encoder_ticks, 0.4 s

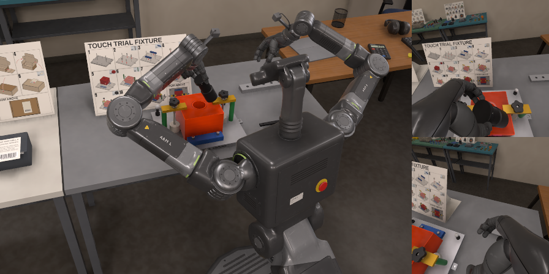R joints 124 68 -85 105 99 -79 70, 493 -264 251, -5 54 -84, 94 -26 -22, 64, tips 15 7 124, 24 86 125, 7 87 125, -10 40 66, -21 39 59. L joints 128 36 -83 106 94 -79 89, 473 36 281, -9 -43 -90, -99 -8 14, 43, tips 15 -17 124, 24 -75 125, 6 -76 125, -10 -43 55, -22 -42 51. Torso joints 187. Base. Camera -542 700 1084, 61 -42 -67, -54 -84 4
3463,2822,1081,3247,3179,1147,2841,64,15,7,124,24,86,125,7,87,125,-10,40,66,-21,39,59,3500,2461,1109,3256,3115,1144,3062,43,15,-17,124,24,-75,125,6,-76,125,-10,-43,55,-22,-42,51,187,0,0,2048

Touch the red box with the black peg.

3485,2836,1039,3299,2988,1045,2704,64,15,7,124,24,86,125,7,86,125,-10,40,66,-21,39,59,3569,2340,1042,3251,3061,1033,2979,28,18,-50,115,22,-58,121,6,-60,120,-10,-44,55,-22,-42,51,187,0,0,2048
